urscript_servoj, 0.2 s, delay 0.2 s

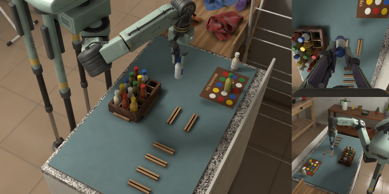R joints 45 117 -61 104 124 -107 -32, 603 113 253, 1 0 -100, 97 25 1, 18. Torso joints 613. Base. Camera 1285 -794 1273, -46 48 -74, 73 69 0
servoj([0.7842, 2.0385, -1.0648, 1.8218, 2.1714, -1.8755, -0.5650])
rq_move(218)
set_torso([0.613])
set_base([0.000, 0.000, 0.0000])

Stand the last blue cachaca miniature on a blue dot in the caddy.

servoj([1.0519, 1.9442, -0.9162, 1.9872, 2.2210, -1.9514, -0.6295])
rq_move(255)
set_torso([0.615])
set_base([0.000, 0.000, -0.0004])
